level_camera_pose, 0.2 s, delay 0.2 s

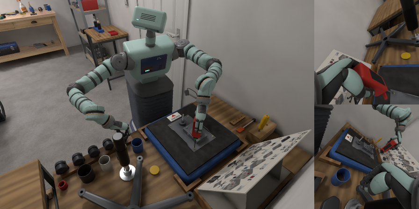R -187 649 545, 0 100 0, 100 0 6, 0, tips 10 36 103, 18 41 105, 3 42 105. L 170 587 538, -3 100 0, 15 1 99, 35, tips 5 -15 104, 18 -61 106, 4 -64 106. Base. Camera 839, -2 64 77, 100 3 0
R453662386500600500600500506000t500500500i500500500m500500500 L542647385497600500515501599035t500500500i500500500m500500500 B500500500

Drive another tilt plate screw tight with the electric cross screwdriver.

Rt499501500i500498500m500500499 L542648385497600500515501599020t511454478i499530488m500519494
